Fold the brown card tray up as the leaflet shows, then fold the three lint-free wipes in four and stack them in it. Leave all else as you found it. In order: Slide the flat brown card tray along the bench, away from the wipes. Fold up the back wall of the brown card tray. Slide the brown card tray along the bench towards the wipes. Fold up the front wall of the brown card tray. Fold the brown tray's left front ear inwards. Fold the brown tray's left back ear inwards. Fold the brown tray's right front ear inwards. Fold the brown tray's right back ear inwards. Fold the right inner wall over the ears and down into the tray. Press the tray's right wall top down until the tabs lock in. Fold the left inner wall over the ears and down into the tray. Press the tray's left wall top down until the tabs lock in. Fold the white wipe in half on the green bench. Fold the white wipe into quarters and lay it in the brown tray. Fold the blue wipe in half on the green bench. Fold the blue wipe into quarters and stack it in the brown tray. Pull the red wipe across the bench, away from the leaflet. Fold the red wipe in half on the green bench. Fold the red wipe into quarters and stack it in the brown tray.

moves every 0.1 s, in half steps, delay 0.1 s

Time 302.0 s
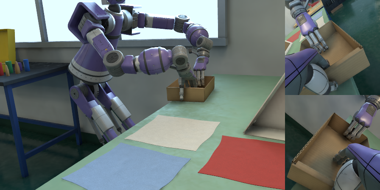C516 R542602601498600493546507588096t515488623i521606624m504606625r487607621e463557594 L566600649500600500540500592004t516457622i521439625m504438624r488437621e558526736

Rm500494500r500492500 L502496499
Rt500504501i500497501
Rt500502500i500501500m500493501 L501496498498500501500
Rt500501500 L502498501495500503500
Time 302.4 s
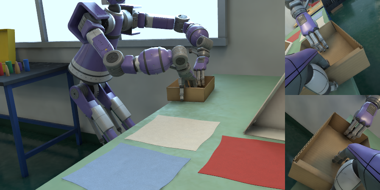C516 R542602600498600493546508588096t515492624i521601626m504608624r487599622e464557594 L566600649500600500540500592004t516457623i521439624m504438624r488438621e558526736

Rm500494502 L502498501491498504500
Rt500499500 L502498501488498505500
L502496501486500506500
R496520499i500502499 L502496501486500506500m500510496r500505498
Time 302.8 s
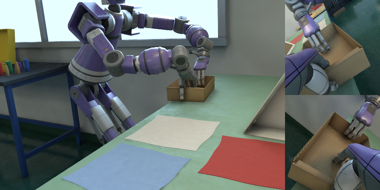C516 R542602601498600492546508588096t515492624i521601626m504607623r487598622e464557594 L566600649498600494539506592004t516457623i521439625m504438624r488437621e558529738

Rt500501500 L502496501488500505500
L502496501491500504500
hold
hold
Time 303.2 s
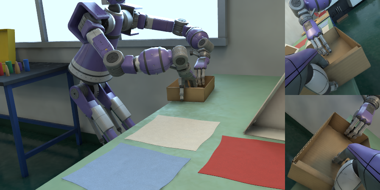C516 R542602601498600493546507588096t515491624i521600626m504606623r487598622e464557594 L566600649494599487539515591004t516457623i521439625m504438624r487438621e557532741

hold
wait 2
L501498498502498501500
L501498498505498497500t502477489m500510494
L501498498507500496500
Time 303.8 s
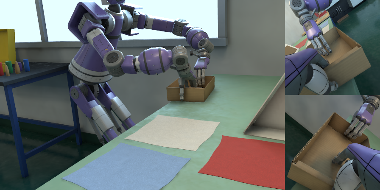C516 R542602601498600493546507588096t515491624i521600626m504606623r487598622e464557594 L566600649494599487539514591004t516457623i521439625m504438624r487438621e557532741

L501500496510500494500
L501502496514498496500
L501502496514498494500
L499504496516500494500t503477489i500516494e505474476
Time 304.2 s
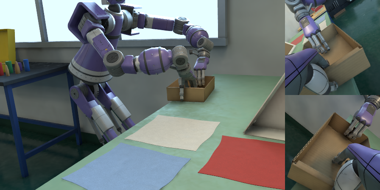C516 R542602601498600493546507588096t515491624i521600626m504606623r487598622e464557595 L566601649498600495539505592004t515458623i521439624m503439623r487438621e558529738

L501504498516500494500
L501506498514500494500
L501508498514500494500
L501508498512500495500
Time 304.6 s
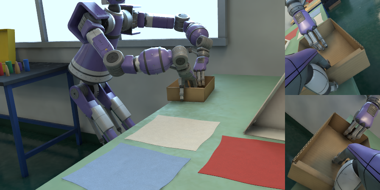C516 R542602601498600493546507588096t515491624i521600626m504606623r487598622e464557595 L566600649503600506540494592004t516458623i522440624m503439623r487439620e559525733

L500508500509498496500
hold
hold
hold
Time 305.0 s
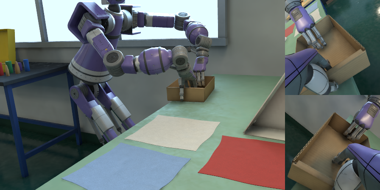C516 R542602601498600493546507588096t515491624i521600626m504606623r487598622e464557595 L566600649505599510539489591004t516459623i521440624m504439623r487439620e559523730

Li498514495m501509496
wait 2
L502512501
L502516501
L501520502
L501522502
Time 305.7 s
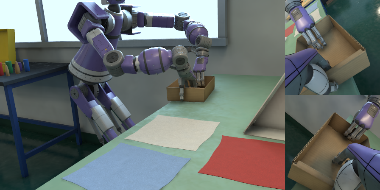C516 R542602601498600493547508588096t515491624i521600626m504606623r487598622e464557595 L566601648505599510539489592004t516459623i521440624m504440622r487439620e559523730

R496522499
Lt504470484i499516493m501505499r500501500
L503522503
hold
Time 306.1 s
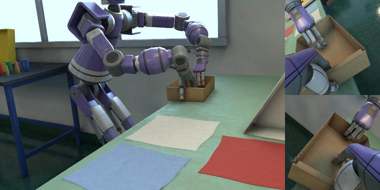C516 R542602601498600493547507588096t515491623i521599626m504606623r487598622e464557595 L566601648505599510539489592004t516459623i521441624m504440623r487439620e559523730

L501524502
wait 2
R497506497496500505500
R497490495
R499464496499500504500 L501522502
